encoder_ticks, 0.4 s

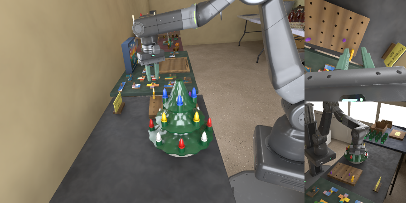R joints -5 37 60 0 83 -132, 633 -16 177, 0 1 -100, 68 73 0, 28. Torso joints 301. Base. Camera 300 649 478, 40 -77 -50, -90 -42 -9
1993,2466,2736,2052,2991,543,28,301,0,0,2048

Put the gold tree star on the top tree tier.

2051,2533,2700,2048,2960,685,28,301,0,0,2048
